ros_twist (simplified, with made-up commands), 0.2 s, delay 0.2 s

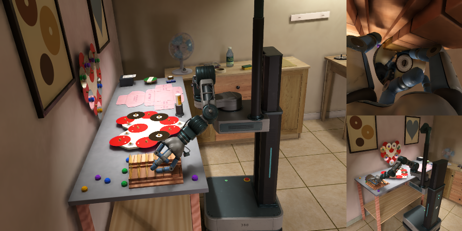R 456 569 61, 76 36 -54, -10 89 45, 127, tips 0 -73 158, 28 0 158, 0 74 158, 24 0 98. Base. Camera 240 1659 793, 9 -91 -41, -99 -6 -9

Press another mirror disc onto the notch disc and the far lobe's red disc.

twist: {linear: {x: 0.000, y: 0.000, z: 0.000}, angular: {x: 0.00, y: 0.00, z: 0.00}}
gripper: {position: 0.098}
thumb: {thumb_x: 0.000, thumb_y: 0.042, thumb_z: -0.004}
index: {index_x: 0.000, index_y: 0.000, index_z: 0.000}
middle: {middle_x: 0.000, middle_y: -0.028, middle_z: -0.003}
ring: {ring_x: -0.005, ring_y: 0.000, ring_z: 0.001}
cmd_vel: {linear: {x: 0.000, y: 0.000}, angular: {z: 0.00}}
